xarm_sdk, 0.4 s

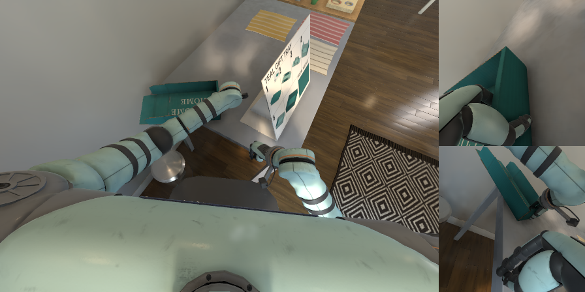R 274 -101 886, -1 -1 -100, 84 54 -1, 0, tips 11 39 100, 21 40 105, 3 40 105. L 535 60 821, 0 0 -100, -75 -66 0, 0, tips 30 -39 100, 15 -54 105, 4 -41 100. Base. Head 6 63. Camera 91 5 1400, 38 5 -92, 10 -100 -1
right.set_servo_cartesian([273.7, -101.1, 886.3, -179.4, 0.0, 122.5])
right.set_gripper_position(0)
right.move_thumb(11.3, 39.4, 100.3)
right.move_index(20.7, 40.2, 104.6)
right.move_middle(2.7, 40.0, 105.0)
left.set_servo_cartesian([534.7, 60.4, 821.0, 180.0, -0.1, -48.9])
left.set_gripper_position(0)
left.move_thumb(30.1, -39.2, 99.7)
left.move_index(15.2, -53.6, 105.2)
left.move_middle(3.8, -41.2, 99.7)
base.move(0.0, 0.0, 0.0)
head.move(5.7, 63.0)

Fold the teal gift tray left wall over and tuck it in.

right.set_servo_cartesian([273.7, -101.3, 886.1, -179.4, 0.1, 122.5])
right.set_gripper_position(4)
right.move_thumb(6.7, 37.2, 101.0)
right.move_index(20.1, 39.1, 104.1)
right.move_middle(1.9, 41.8, 105.8)
left.set_servo_cartesian([534.7, 60.5, 821.0, 180.0, -0.2, -48.9])
left.set_gripper_position(290)
left.move_thumb(7.2, -16.6, 104.2)
left.move_index(18.0, -60.5, 105.1)
left.move_middle(3.4, -53.2, 104.5)
